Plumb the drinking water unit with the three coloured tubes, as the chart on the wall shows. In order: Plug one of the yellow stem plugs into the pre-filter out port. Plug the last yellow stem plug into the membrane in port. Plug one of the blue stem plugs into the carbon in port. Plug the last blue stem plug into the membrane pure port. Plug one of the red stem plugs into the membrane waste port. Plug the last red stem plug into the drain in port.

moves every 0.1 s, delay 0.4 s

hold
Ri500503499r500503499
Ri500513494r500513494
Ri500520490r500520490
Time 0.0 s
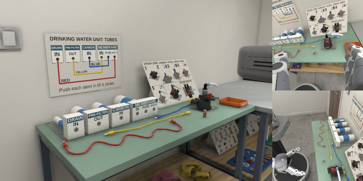C512 R642513485432550553571528565152t500408676i530590678m500590678r470590678e650393419

Ri500528482r500528482
Ri500522485r500522485
Ri500515489r500515489
Ri500508494r500508494
hold
Rt500501500m500499500
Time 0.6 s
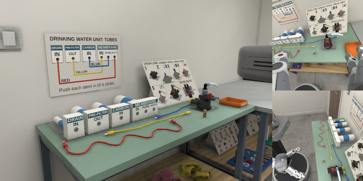C512 R642513485432550553571528565152t500407676i530613666m500590678r470613666e650393419

Rt500509500m500491500
R499500500t500512500m500488500
Rt500511500m500489500
Rt500509499m500490499
Rt500508499m500489499
Rt500507500m500489500
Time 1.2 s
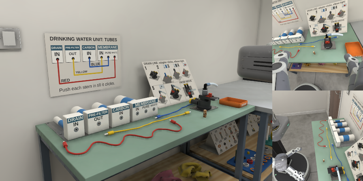C512 R642513485432550553571528565149t500412677i530624658m500585679r470624658e650393419

Rt500507500m500488500
Rt500507500m500488500
R500501500t500507500m500488500
R498502499499499499500t500508500m500488500
R497503499499498499500t500508499m500488499
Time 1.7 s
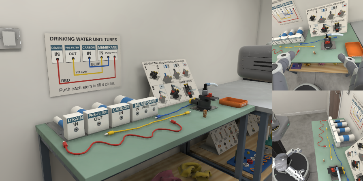C512 R642513485432550553571528565119t500425676i530624658m500567678r470624658e650393419

R495504498499497498500t500509500m500488495
R494506496498497498500t500510500m500488489
R493508495497496497500t500510500m500486483
R492509495497495497500t500510500m500489487
R491510494496494496500t500509499m500490492
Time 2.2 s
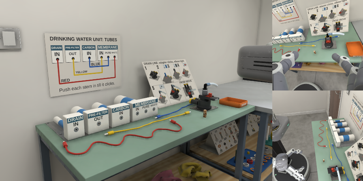C512 R641514485431551551570528566090t500436676i530624658m500549678r470624658e650393419

R490511493496493495500t500511493m500490498
R489512492496492495500t500512488m500494499
R489513490495492494500t500512485m500495500e489500508
R490514490495491493500t500513487e486499508
R490514489495490492500t500510492e487499508
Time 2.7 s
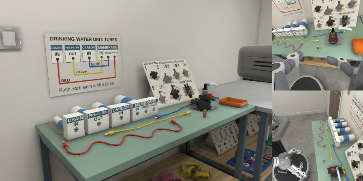C512 R637519481430558542565528571059t500448676i530624658m500531660r470624658e648393421

R491515489495490492500t500508496e488499507
R492515488495489491500t500506499e487500507
R493515488495488490500t500505501e485500507
R494515488496488490500t500504501e485499507
R495515489496488489500e484500507
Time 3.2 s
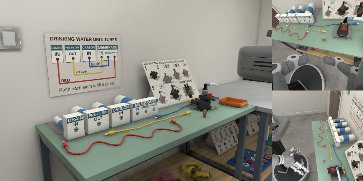C512 R631527475432570524556527579034t500468658i530624658m500524660r470624658e643393425

R497515489497487488500e482499507
R499514491497486488500
R500513492497485487500
R502513494498485487500
R502511496500485487500
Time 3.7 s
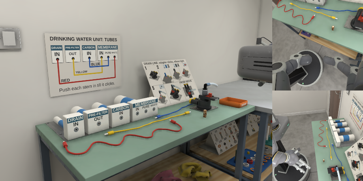C512 R628536468444582504542524588028t500473658i530624658m500524660r470624658e635393429

R503510499501484486500
R503508502501484486500
R503507505502484487500e474501503
R503506508503483487500e473501502
R502504511504482487500e475500501
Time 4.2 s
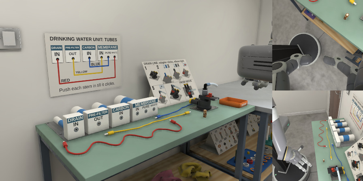C512 R629544465466593489521519596027t500474658i530624658m500524660r470624658e626393433

R500502515505482487500e475499500
R498502518506482487500e475500498
R495500520507481488500e475500497
R491498522507481490500
R488497523508481490500
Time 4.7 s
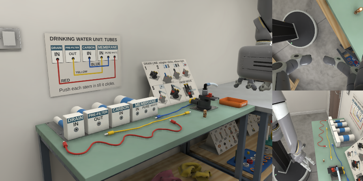C512 R632547469494599487492512599027t500474658i530624658m500524660r470624658e613393434

R485497524509480491500
R480496525509479492500
R476495525509479493500
R471495524509480494500
R467495522509479495500e480501490
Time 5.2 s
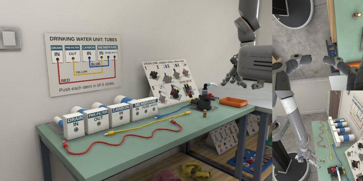C512 R628547481516599503459504591027t500474658i530624658m500524660r470624658e600393433

R464494520509479496500e482500489
R462494518508479498500e479501489
R458494515507479499500e479501488
R455494511507479499500
R453494508507479500500
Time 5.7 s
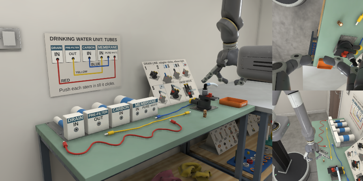C512 R612544495521594527426497567027t500474658i530624658m500524660r470624658e587394428

R452495504507480501500e481501486
R451495501506480501500e480502485
R448495496505479502500e483501484
R451495493504481502500e485501485
R453496490503482502500e486501485
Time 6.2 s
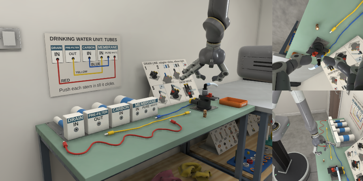C512 R588540503508589545406492532027t500474658i530624658m500524660r470624658e577394422

R454496487503482502500e488501485
R456497484502482503500e489501486
R459497482502483503500e490501486
R462498480501484502500e491501486
R463498478500484502500e493500487
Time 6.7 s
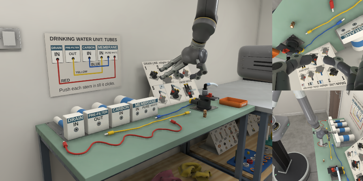C512 R560538500487585551401488495027t500474658i530624658m500524660r470623658e568394413

R466498478500485503500e493500488
R470498478500487503500e494500488
R473498478500488502500e495500489
R476499478499488501500e495500490
R478500479499489501500e496501491
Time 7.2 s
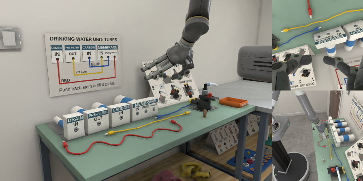C512 R537536488468583546408485464027t500474658i530624658m500524660r470623658e563395405

R481499480499490502500e497501492
R484499481499491502500e497500492
R487499483499492501500e497500493
R489500485499493500500e498500495
R491500488499495500500e499500496
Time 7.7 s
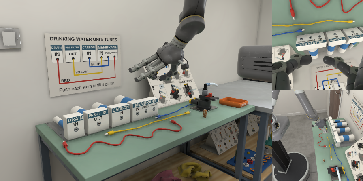C512 R522536476457582537419482444027t500474658i530624658m500524660r470623658e559395399

R493500490499496501500e499501497
R495500492499496501500e499501497
R497500495e499500498
hold
hold
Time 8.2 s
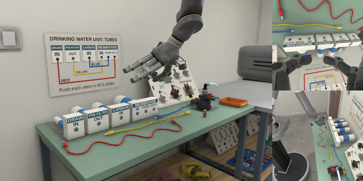C512 R516535468451582529427480435027t500474658i530624658m500524660r470623658e558395395

R500500500
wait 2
R495504498500498498500
R488509496500495497500
R478517493500492494500
R470523490499490492500
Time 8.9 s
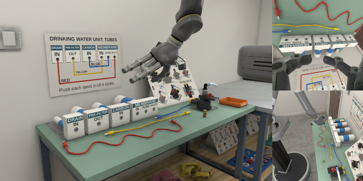C512 R514535466450582527429479433027t500474658i530624658m500524660r470623658e558395394

R466526488498488491500e476521503
R465527488498486491500e474524502
R464528487498486491500
R464528488498486492500
R464528488498486493500
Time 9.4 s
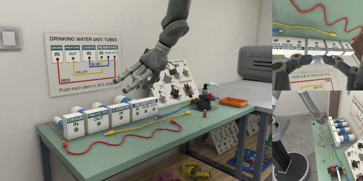C512 R503544462456587520437485424027t500474658i530624658m500524660r470623658e551400395

R465527488497486493500
R471526489497488494500
R478523492498491496500
R487517495499495499500
R494511498499498500500
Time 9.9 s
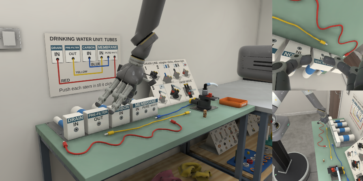C512 R483560455467594506458491410027t500474658i530624658m500524660r470623658e536416396

R499505500
R500501500
hold
hold
R500507501500499500500
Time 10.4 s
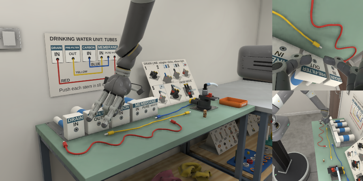C512 R475570451473596499469490406027t500474658i530624658m500524660r470623658e528429396

R499515501
R499523501
R500528500e492520506
R500527500500499501500e493520505
R500522500e495516506
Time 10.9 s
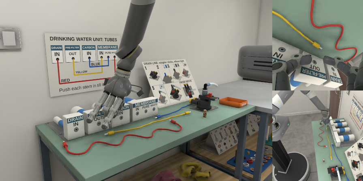C512 R475572452472596499469490405027t500474658i530624658m500524660r470623658e528430397

R501514500e497510505
R501508500e499505502
R503504497501499499500e499502499
R505501494501496498500
R508500490500493496500
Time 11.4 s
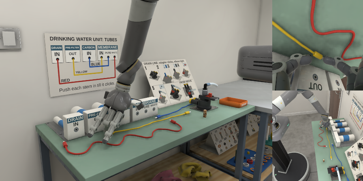C512 R475586452472596498470489405027t500474658i530624658m500524660r470623658e524440401

R511500488500492495500
R511500487500490495500
R511500487501488495500
R508500490501485495500
R505500494502482495500
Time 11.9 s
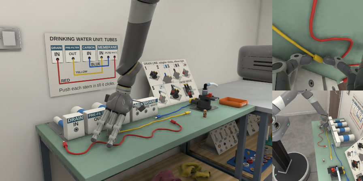C512 R477587448476597497477491403027t500474658i530624658m500524660r470623658e523441400

R502501499502479495500
R500501500502478496500
R499500502501478497500
R499500502501479497500
R499500502501479497500
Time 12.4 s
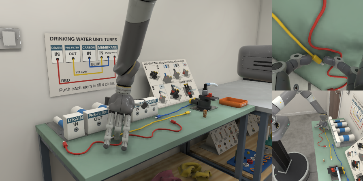C512 R482587443487599494506495400027t500474658i530624658m500524660r470623658e522441394

R499500501501481497500
R500500501500486497500
R500500500500491498500
R500500501500496500500
hold
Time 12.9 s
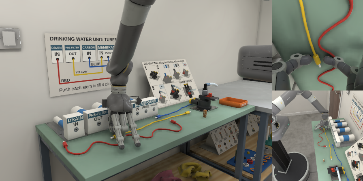C512 R482588444496600493546495411027t500474658i530624658m500524660r470623658e521445394

R500500500500500500500
hold
hold
R500500500500497500500
R501500501500494500500
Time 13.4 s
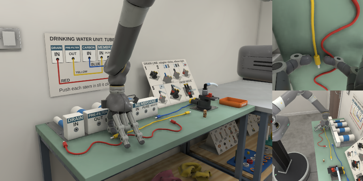C512 R482588444499600492556494417027t500474658i530624658m500524660r470623658e521446394

R501500501500490500500
R501501500500487500500
R501501500500489500500
R501501500500493500500
R501500500500496500500
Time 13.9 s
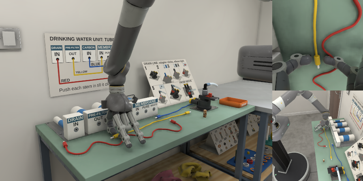C512 R482588445500600492561494421027t500474658i530624658m500524660r470623658e521447394

hold
hold
hold
R501501500
R501502500
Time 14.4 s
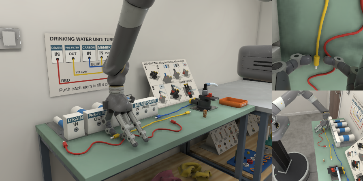C512 R482588444501600492573494432027t500474658i530624658m500524660r470623658e521447395

R501503500
R500504500
R500500500
hold
hold
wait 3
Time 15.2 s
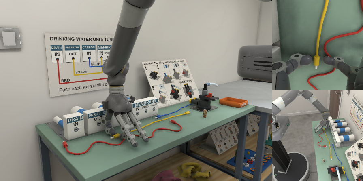C512 R482588444501600492573494431027t500474658i530624658m500524660r470623658e521447395

R501501500t500503500m500495500
R501502500499500499500
Rt500503500m500495500
Rt500503500m500495500
R500502500t500503500m500495500
Rm500495500
Rt500503501m500495500
Rt500503501m500495500
Rt500504501m500495500
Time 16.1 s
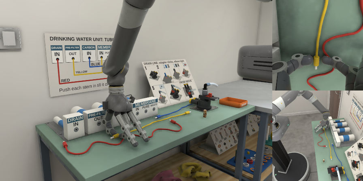C512 R482588444501600492572493431019t500477657i530624658m500520660r470623658e521447395

Rt500501500m500495500
Rt500503498i500500499m500494497r500500499
Rt500510494i500497502m500482489r500497502
Rt500517490i500494505m500473481r500494505
Rt500518489i500493505m500472480r500493505
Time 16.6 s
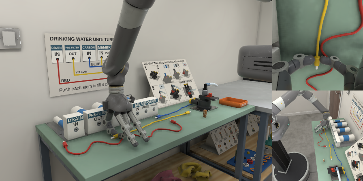C512 R482588444502600492572493431011t500481658i530624658m500515660r470623658e521447395

Rt500517490i500506495m500473482r500506495
Ri500507495r500507495
Ri500507495r500507495
Ri500506495r500506494
Ri500507493r500507493
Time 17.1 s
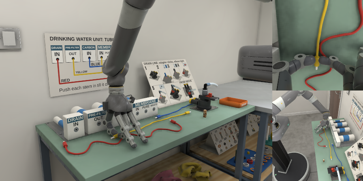C512 R482589444502600491572493431006t500483657i530614666m500512658r470614666e521448395

hold
Ri500505495
hold
hold
hold
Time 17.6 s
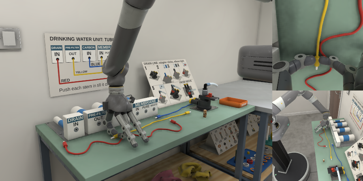C512 R482589444502600491572493431006t500483657i530622660m500512659r470622659e521448396

R500495500
R501487499500501501500
R502476496500504501500
R504468493499507501500
R506469487498513502500
R507476482497519503500
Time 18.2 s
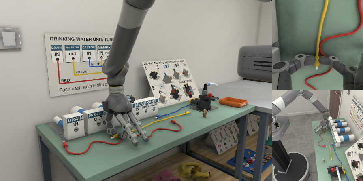C512 R482588444502600491572493431006t500483657i530623659m500512659r470626655e521447395

R505485483496523504500
R502493487496525504500
R499498493495526504500
R496500497493525504500
R494501501492525504500
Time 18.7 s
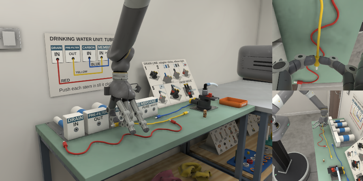C512 R485573439495599489557494418006t500483657i530623659m500512659r470626655e526432391

R492502504492525504500
R491503506492524503500
R490503507491524503500
R490504509490524503500
R490505509489524503500
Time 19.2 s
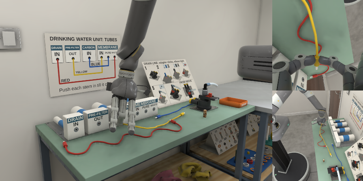C512 R483572435481597485512487402006t500483657i530623659m500512659r470626655e529427394

R489506510489523503500
R488506511489523502500
R488507512488522502500
R489509512488519502500
R490509511490516501500
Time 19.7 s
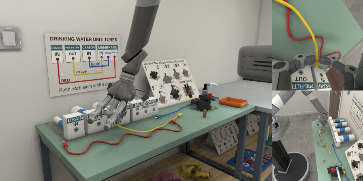C512 R477574439468592480467469411006t500483657i530623659m500512659r470626655e530429405

R492508509493512500500
R495506506495508501500
R497504504497505501500
hold
R500500501
